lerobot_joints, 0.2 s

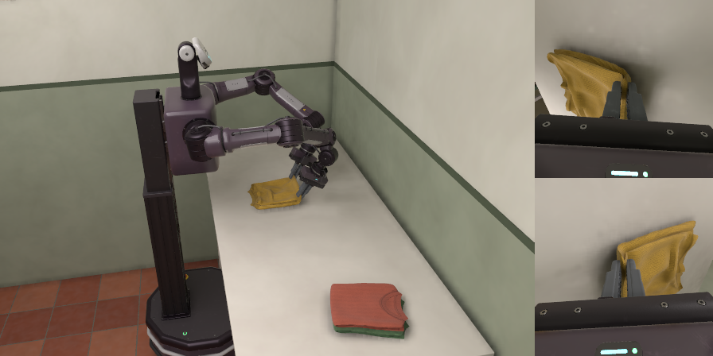R joints 99 11 -124 70 -72 48 55, 459 -76 43, -49 13 -86, -87 -4 49, 7. L joints 99 11 -125 71 -71 48 56, 459 75 43, -49 -13 -86, 87 -3 -49, 8. Torso joints 681. Base. Camera 66 -1735 1087, 13 86 -49, 99 -17 -2
{"right_j1.pos": 98.8, "right_j2.pos": 11.5, "right_j3.pos": -124.2, "right_j4.pos": 70.1, "right_j5.pos": -72.4, "right_j6.pos": 48.0, "right_j7.pos": 54.6, "right_grip.pos": 6, "left_j1.pos": 99.4, "left_j2.pos": 11.4, "left_j3.pos": -124.9, "left_j4.pos": 70.7, "left_j5.pos": -71.2, "left_j6.pos": 48.4, "left_j7.pos": 55.8, "left_grip.pos": 7, "t1.pos": 681.3, "forward.pos": 0.0, "left.pos": 0.0, "turn_left.pos": 0.0}

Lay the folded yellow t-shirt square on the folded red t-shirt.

{"right_j1.pos": 100.5, "right_j2.pos": 12.5, "right_j3.pos": -123.2, "right_j4.pos": 71.8, "right_j5.pos": -73.6, "right_j6.pos": 48.2, "right_j7.pos": 54.9, "right_grip.pos": 6, "left_j1.pos": 101.2, "left_j2.pos": 12.4, "left_j3.pos": -123.9, "left_j4.pos": 72.6, "left_j5.pos": -72.4, "left_j6.pos": 48.5, "left_j7.pos": 56.1, "left_grip.pos": 5, "t1.pos": 681.3, "forward.pos": 0.0, "left.pos": 0.0, "turn_left.pos": 0.0}
